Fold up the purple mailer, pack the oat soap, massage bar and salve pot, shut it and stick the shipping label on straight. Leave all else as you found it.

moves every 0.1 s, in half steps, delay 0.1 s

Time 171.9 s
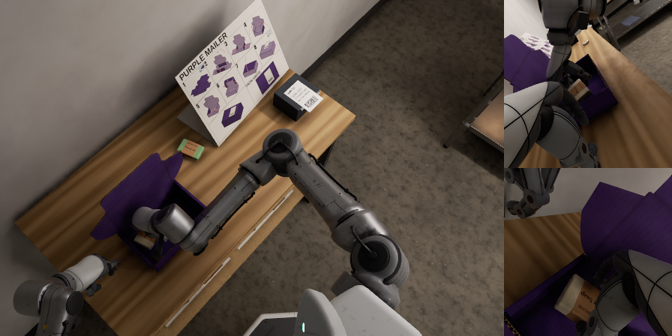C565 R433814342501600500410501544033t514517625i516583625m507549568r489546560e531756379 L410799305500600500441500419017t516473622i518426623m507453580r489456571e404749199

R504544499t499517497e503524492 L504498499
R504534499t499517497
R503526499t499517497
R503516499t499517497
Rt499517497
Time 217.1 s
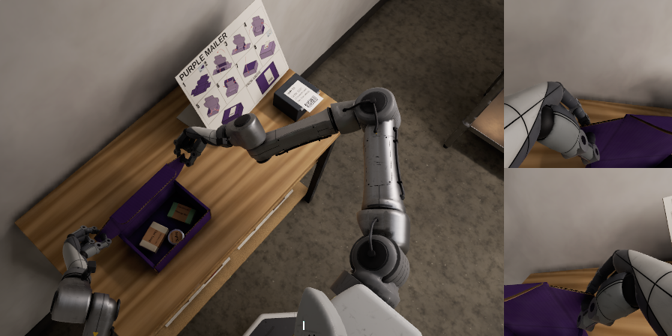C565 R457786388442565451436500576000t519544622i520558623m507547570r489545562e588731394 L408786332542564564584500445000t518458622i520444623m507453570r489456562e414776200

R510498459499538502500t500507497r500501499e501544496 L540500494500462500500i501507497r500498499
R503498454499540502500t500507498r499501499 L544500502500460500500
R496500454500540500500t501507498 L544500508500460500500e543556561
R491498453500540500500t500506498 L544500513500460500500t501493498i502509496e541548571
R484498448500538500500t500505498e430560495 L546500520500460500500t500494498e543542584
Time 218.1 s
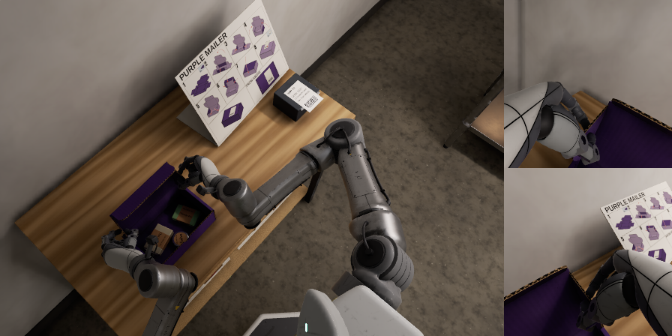C565 R456785374423564501501499600000t518543624i518565624m507548568r488546560e572760390 L422785335489563577599501514000t518458623i519436626m507452567r489453560e436801227

R505524460506500508500e495568471 L538526500506500506500
R516536459507496511500e518576466 L539536490509504510500
R517546461509494511500e531580460 L540546488509506511500
R514552465511494512500e534578455 L535552491509508511500
R511556468511494512500e537576451 L530556491509508510500
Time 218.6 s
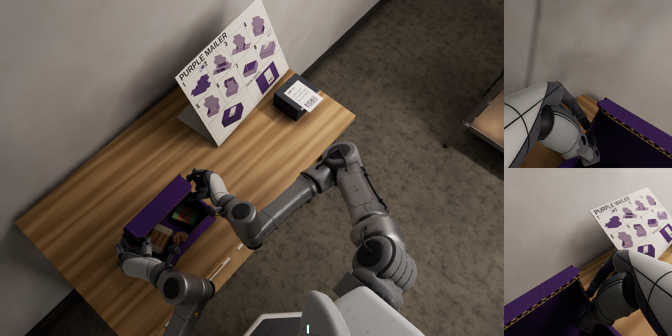C565 R462791367418556509506492599000t518541624i518566624m507548568r488546560e574777382 L430791331479556580598509519001t518460624i518434626m507452567r489453560e442807224

R510556472511494512500e538572450 L528556493511508510500
R508552475509494511500e538564450 L523552495511506512500
R506542481508492509500e538548456 L519544494508508509500
R507524492505488504500e537520479 L507526492501514504500
R504510499503486499500e532498498 L498512493497516501500
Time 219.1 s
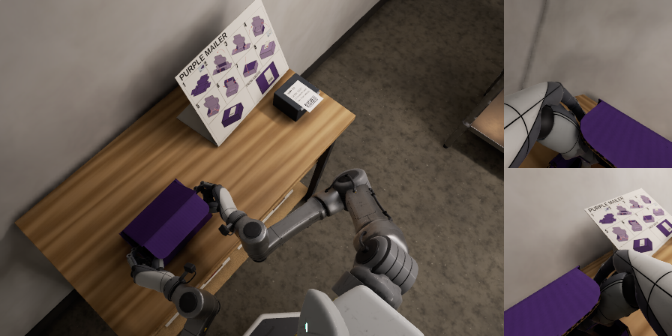C565 R466803364413547512505483598000t518541624i518566625m507548568r488546560e586795368 L434803327477547585597517517001t518460624i519434627m507452567r489453560e446811210

R500502500501488498500e517492506 L499504497
hold
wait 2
Rt501507497i501490497 Lt501493497i501511495
Rt500502499i500498499 Lt500498499i500503499
Rt500499500i500501500 Lt500501500i500499500
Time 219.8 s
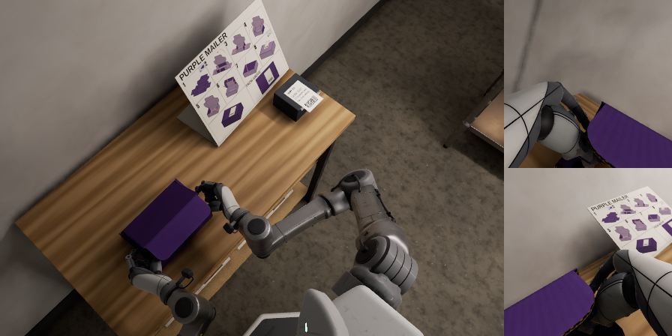C565 R466803365413548509501483598001t518540624i518565625m507548568r488546560e589795369 L433803327480547586598518513001t518461624i519435627m507452567r489453560e445810208

hold
Rt500499500i500501500 Lt500501500i501499500
Rt500498500 Lt500502500
Rt499496500i500503500 Lt499505500i500497500
Rt499492499i500506499m500499504r500498504 Lt499506499i499496498m500501505r500502504
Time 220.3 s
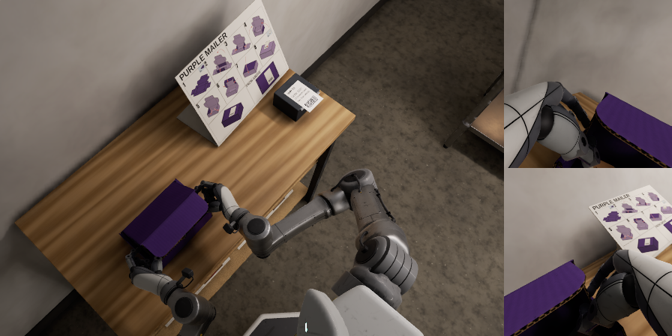C565 R466804364413548508500483599005t517538624i518569625m507548568r488546560e589794369 L433804327481548586598517512006t517463624i519431627m507452567r489453560e445810208

Rt498490498i499509498m500498508r500499506 Lt499507499i499494497m500501506r500501506
Rt499490498i499511497m500499509r501499506 Lt499508499i498493496m500500508r500501506
Rt499492499i499510498m500500507r501499506 Lt499508499i498493496m500500507r500501506
Ri499505500m500501505r501499505 Li499497499m500500506r500502505
Rt500498500i500498501m500500503r500499504 Li500500501
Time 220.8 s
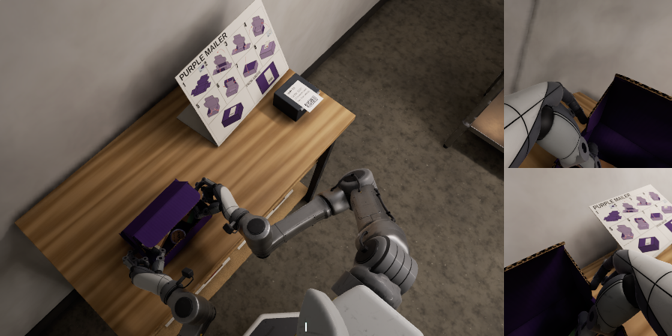C565 R466804364413548508499483599023t516525622i517582622m507547578r489544568e588794369 L434804327481548586598517512020t516474622i517422622m507453577r489456568e445810208

Ri500495501 Lm500500502
Ri500494501r500500501 Lr500500501
Li500501500
Ri500498500
hold
hold
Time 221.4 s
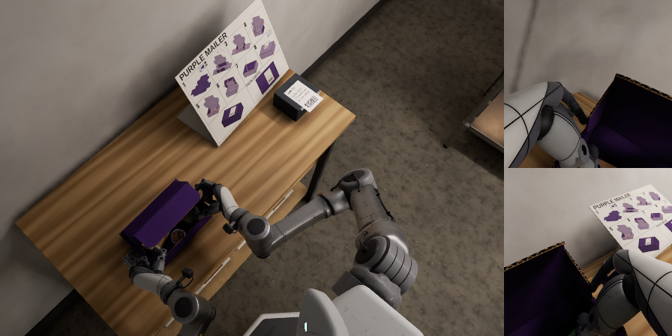C565 R466804364413548508499483599021t515524622i517577624m507547580r490544571e588794369 L434804327481548586598517512021t515475622i517423624m507453580r489457571e445810208

hold
R504496495 L504496495
R512488489 L510488489
R520480484 L517480480
R531474483 L520474471
R543472491e531484508 L514472458
R555470512e553466518 L496470442e484486453
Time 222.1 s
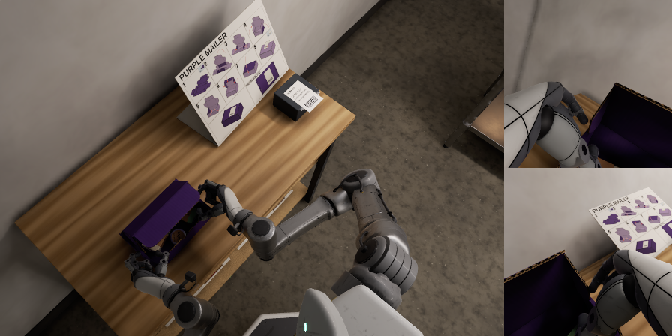C565 R470800361413548508499483599021t515524622i517577624m507547580r490544571e591794368 L436800323481548586598517512021t515475622i517423624m507453580r489457571e446811206

R554466533501496498500e564444528 L489472437497502501500
R530462556499486491500e558412547 L515482456487508508500
R501460572497476484500e541384560 L541494478475512513500
R486458580496472480500e526370561 L554500489470514513500
R474460578497470478500e509374554 L556500489470514513500
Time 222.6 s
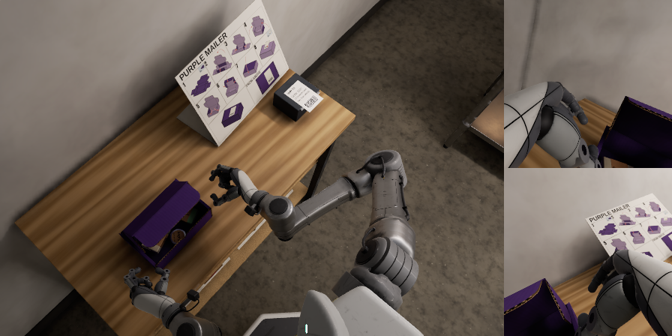C565 R479792372415553499489484598021t515524622i517577624m507547580r490544571e605776378 L440795311483555582597523505021t515475622i517423624m507453580r489457571e442807198

R452466566497468478500e480394546 L555500487472516514500
R433474555497468478500e448412542 L555498487472516514500
R416484548497470478500e426426538 L553498486470514513500
R409490539498470480500e411432533 L553498488470514513500e518516546
R409492520498468480500e400434527 L550498496470516513500e535526546
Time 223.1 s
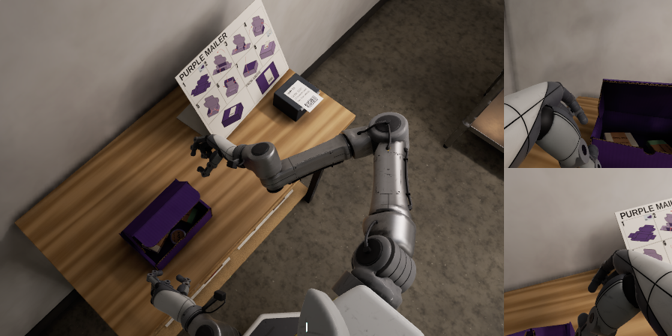C565 R465786388431568475459493591021t515524622i517577624m507547580r490544571e598750390 L454796308484573567593534485021t515475622i517423624m507453580r489457571e441807206

R411494495499468478500 L547496503470516513500e541526554
R415498463499470478500 L544494513470514513500e540522564
R417502440499470478500 L539496522470514513500e540516568
R419506428499470477500 L534496530472516514500e540510570
R426508424499472478500 L531494534472516514500e537506572
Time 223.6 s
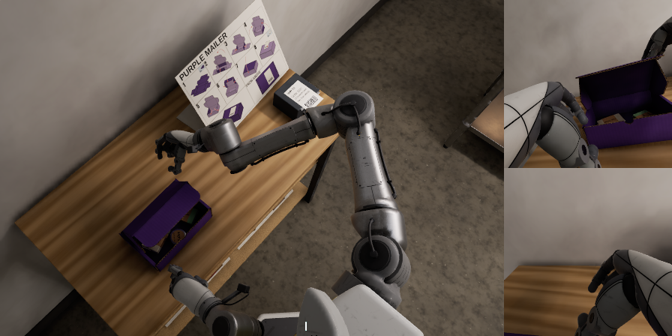C565 R441787382458578454433507574021t515524622i517577624m507547580r490544571e564731394 L467796310481587545583538460021t515475622i517423624m507453580r489457571e454814225

R439510418499482485500 L528494535472514514500e541504571
R455510415501490492500 L530492536473514512500e552506566
R472514425 L531492534475514511500e567510557
R486520442 L525494527478512509500e566510543
R493526464 L514496513487506506500e539504522
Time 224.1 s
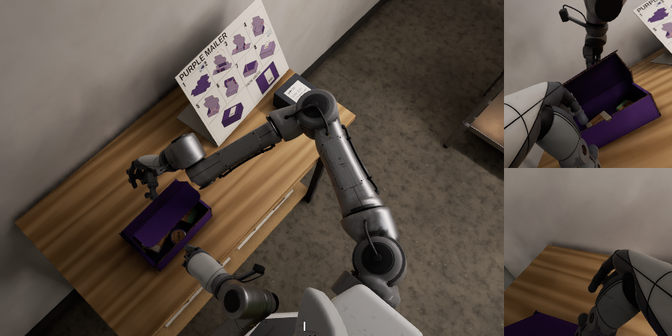C565 R429790364472581449425514564021t515524622i517577624m507547580r490544571e549730391 L474795318476593527574535442021t515475622i517423624m507453580r489457571e465816239

R498528482
R501528492 L499500497
R502524494
R507520492
R510518489
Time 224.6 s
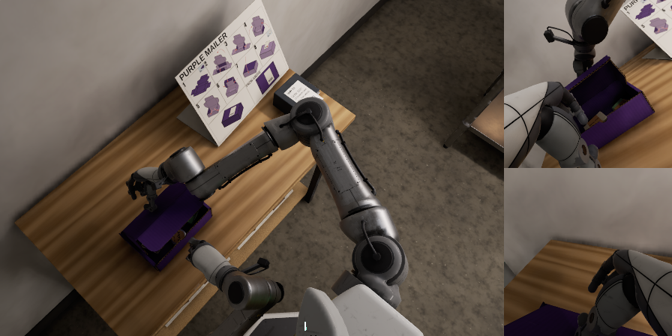C565 R428797359472581449425514565021t515525622i517577624m507547580r490544571e547736390 L475795320474594522571534438021t515475622i517423624m507453580r489457571e470816242

R513516487
R513514487
R508508490
hold
hold
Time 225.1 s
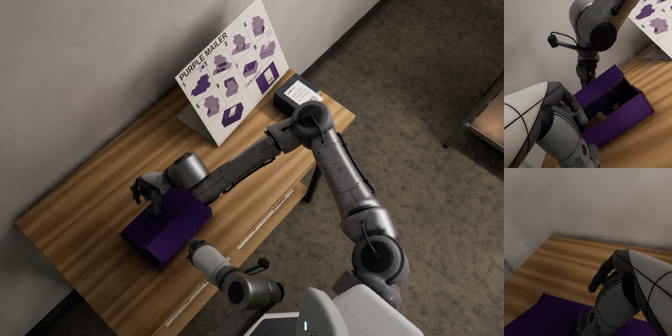C565 R430801357472581449425515565020t516526622i517577624m507547580r490544571e549740390 L475795320474594522571534438021t515475622i517423624m507453580r489457571e470816242

hold
hold
L499498496
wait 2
R504502495 L492504504
L485510512502498501500
R502502494t500498499 L484512516
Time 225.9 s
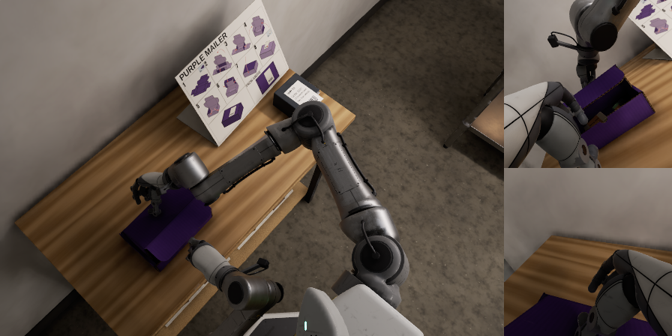C565 R430801357472581449425515564020t516526622i517577624m507547580r490544571e549740390 L475795321474594522571534438021t515475622i517423624m507453580r489457571e470816242

R502502494 L485512514500498500500
L483512513
R504502495 L484512511
Rt500498501 L487516508503500503500
L490522505506500506500
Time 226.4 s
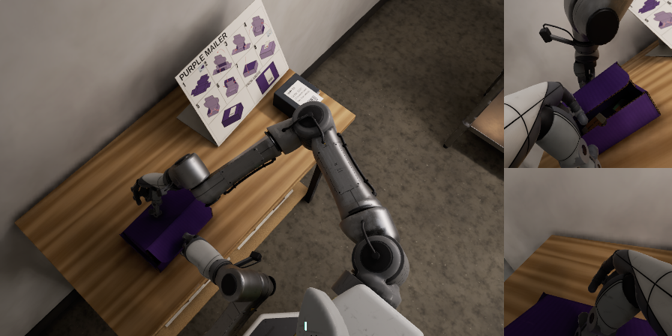C565 R431801357472581449425514565020t516525621i517577624m507547580r490544571e549741390 L470800325474594522572534440021t515475622i517424623m507453580r489457571e468816240

R501500496 L489528507508500507500
L486530510508500507500i500498500e479502474
L483528513506500506500
L478524514508500509500
L475514517512500515500
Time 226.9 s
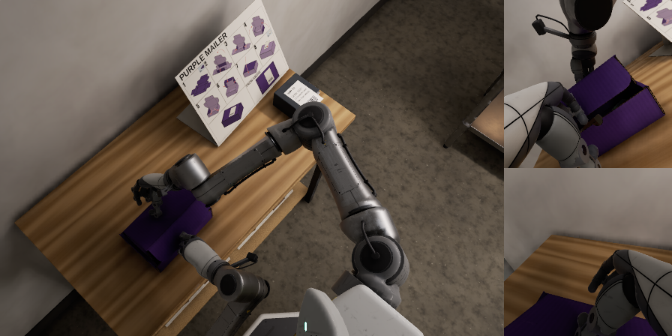C565 R431802356472581449425514565020t515525622i517577624m507547580r490544571e549741390 L466806328468591527570542442021t515475622i517424623m507453580r489457571e465817235

L472506520518500521500i499498501
L474506521520500523500
L478512516518502521500
R504504495 L484512509513502513500i499496501
R507508492 L490508505505500504500
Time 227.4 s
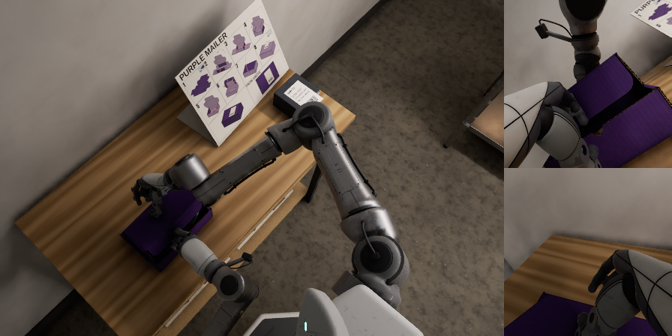C565 R431801357472581449425514565020t515525622i517577624m507547580r490544571e549741390 L459809334453579539560561449020t515475622i517425623m507453580r489457571e460816229

R510512491 L497504501i499496501e493496502
R510518489 L501500496
R513524487t499496501 L504498493i499495501
R511524487 L507496492
R508520490 L506496494i499494501
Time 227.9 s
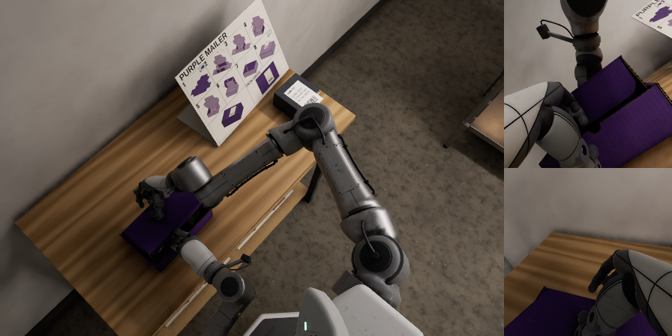C565 R433804355472581449425515564018t516527621i517577624m507547580r490544571e550743390 L459811334452577541559563450020t515475622i517426623m507453580r489457571e459816228

Rt499493502
Rt498491503 Li499493501
Rt498490503
R504514495503500503500 L499494497
R504514493509500511500t498489503 L506490489i499492501
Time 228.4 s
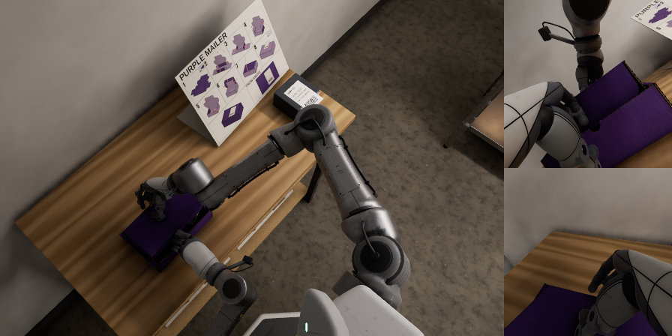C565 R433805355472581449425515564016t516529621i517577624m507547580r490544571e550744390 L460811334451577541559563450020t515475622i517425624m507453580r489457571e459816228

R508514490515498518500t498488503 L513486479
R510518489520498523500t498488503 L518480470i499492501
R510520489521500526500t498487503 L517476463e501502490
R510516491519502525500 L513472462i500501499
R507514492516500522500t499495502e525566481 L507472467i501505499
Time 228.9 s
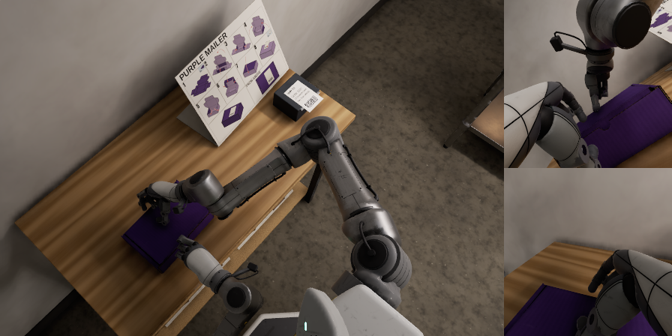C565 R434807354459582461424493564025t515520623i517577624m507547580r490544571e556756389 L464807327452577541559563450024t515475622i516418625m507453580r489457571e460817225

R504512493510500514500t499496502e515540488 L503482478
Rt499497502 Li500504500
Rt499497502 Li500502500
Rt499497501
Rt499498501
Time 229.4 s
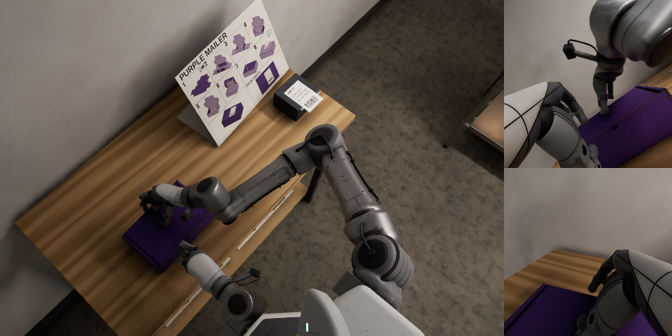C565 R435807353453581465424483563023t515522623i517577624m507547580r490544571e560763387 L464804323452577541559563450021t515476622i517424624m507453580r489457571e460817224

hold
R498504499t500503500i500497500
R498490499
R506470506503500503500t500509498i501492497m500500498r500500498
R523448518504498506500t501516496i502486495m500500496r500500497
R547446535507498504500t501515496i502486495r500500497
R567454550509498505500t499497501i499505502m500500502r500500502e575456521
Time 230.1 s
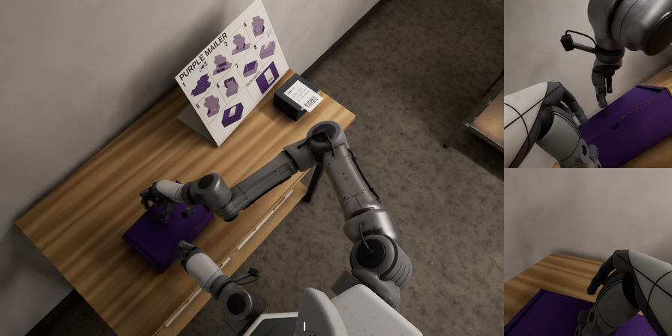C565 R438801356452581466424481563006t517533620i519565620m507547577r490544569e566757390 L464804324452578541560563450021t515476622i517424624m507453580r489457571e460817224

R579468560511496506500i498511504m500500502e592460516 L497492495496506499500
R584482564510496508500m500500502e601466509 L488480492492518499500
R586492565509496505500m500500501e601474500 L480472489487526500500
R586492565509496505500e599476493 L478470490485528499500
R586492565509496505500 L477472492486528497500
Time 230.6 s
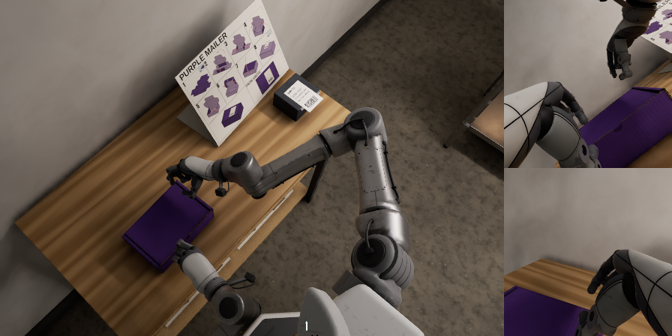C565 R459795374448581473424471558016t516527622i517574623m507547579r490544571e593749391 L462800322458581541552559438021t515476622i517424624m507453580r489457571e451813221

R586492565509496505500 L480472496486528497500
R588492565509496505500 L479476499486528497500
R587492567509496505500 L478480503488528498500
R585494567508496507500 L477482507488528498500e435448486
R586494565508496507500 L476484509486528497500
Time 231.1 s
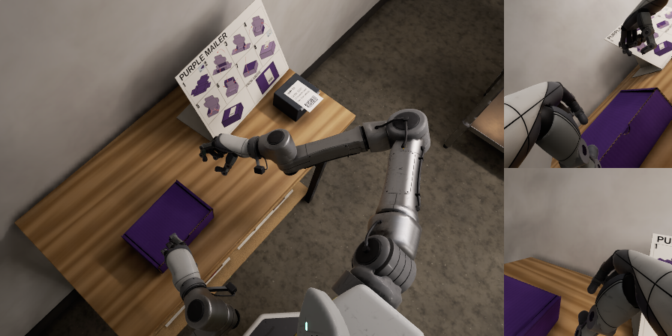C565 R482792392445581478424462553017t516527622i517574623m507547580r490544571e617744385 L457794323470587540534549420021t515476622i517424624m507453580r489457571e435802218

R586494565509496505500 L474488514485528499500
R585492567509496505500 L475490517486528497500
R587492567510498508500 L476492521486528497500
R588494565510498508500 L475492525486528497500
R588498564508498507500 L473494525486528497500
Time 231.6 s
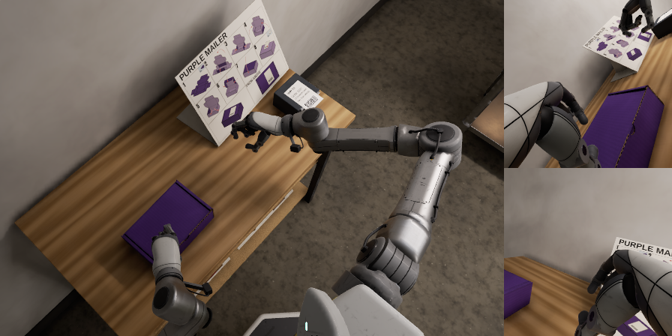C565 R505790410441579483424454546017t516527622i517574623m507547580r490544571e634746374 L450792328480592533512536407021t515476622i517424624m507453580r489457571e421787217

R589502562509500510500e537534464 L473494525488528498500
R593508557511502516500 L472496526488530498500
R597514552512504521500 L472496526486530497500
R599518550513508523500 L472496526486528497500
R600520548514508526500 L474496527486528497500
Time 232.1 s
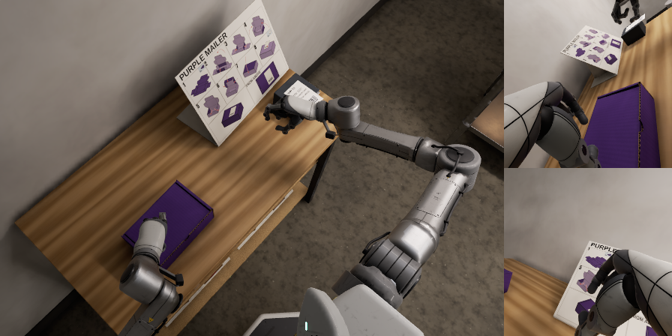C565 R530792426432572492431440541017t516527622i517574623m507547580r490544571e644759362 L444792335490596525486523404021t515476622i517424624m507453580r489457571e410769220

R598522546514508526500 L474496527486528497500
R598524548513508525500 L472494526486528497500
R598524548513508525500 L472494526486528497500
R598524546514508526500 L474496527486528497500
R595522545514508526500 L475496525486528497500
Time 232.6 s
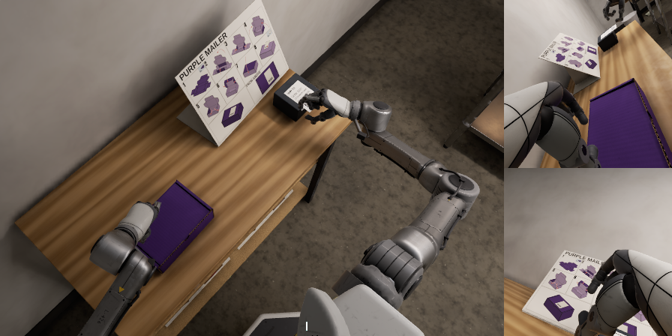C565 R553796438418557504448423537017t516527622i517574623m507547580r490544571e645772354 L438791342496599515464512407021t515476622i517424624m507453580r489457571e406755228

R591520543513508525500 L475494525486526497500
R580518539510506520500 L475494525486526497500
R563516532509504516500 L477494524488526498500
R542510520505504510500 L483494518490520499500
R517504506
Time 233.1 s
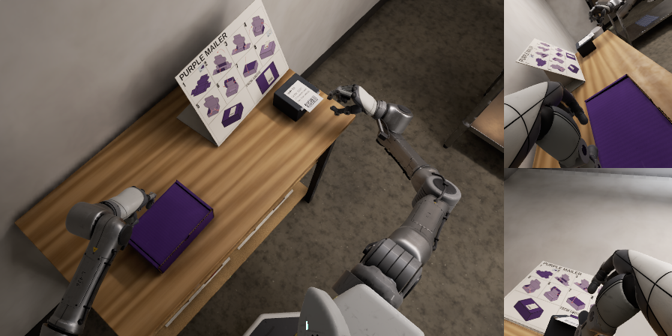C565 R575800450409539515466410529017t516527622i517574623m507547580r490544571e636781356 L431790349500600503442502418021t515476622i517424624m507453580r489457571e407745241

R503498497501500503500
hold
hold
hold
hold
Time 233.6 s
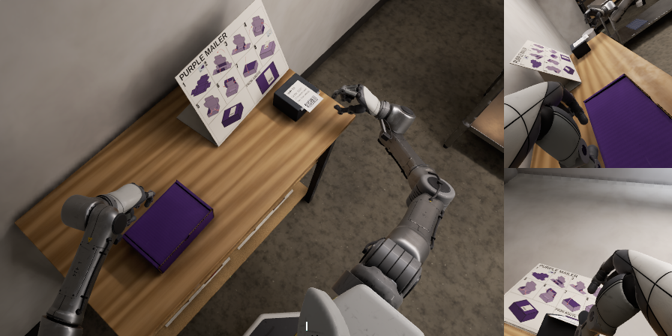C565 R578801451408536516469409528017t516527622i517574623m507547580r490544571e634782358 L431790350500600500439500421021t515476622i517424624m507453580r489457571e408744244

hold
hold
R497496495
hold
hold
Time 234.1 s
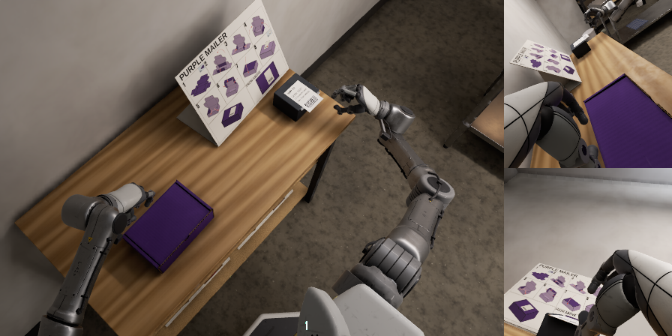C565 R577801451408536516469409528017t516527622i517574623m507547580r490544571e634782358 L431790350500600500439500421021t515476622i517424624m507453580r489457571e408744244

hold
R473518506
R445536513498498499500
R437536512
R449524508
R463514502
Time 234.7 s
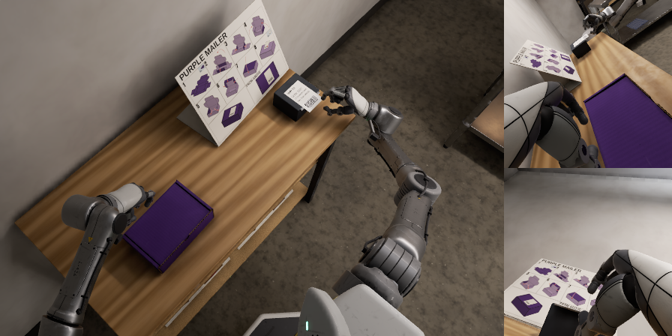C565 R568807454408536514469409529017t516527622i517574623m507547580r490544571e625785361 L430790350500600500439500421021t515476622i517424624m507453580r489457571e408744244

R473506499
R486502497
R494500498
hold
hold
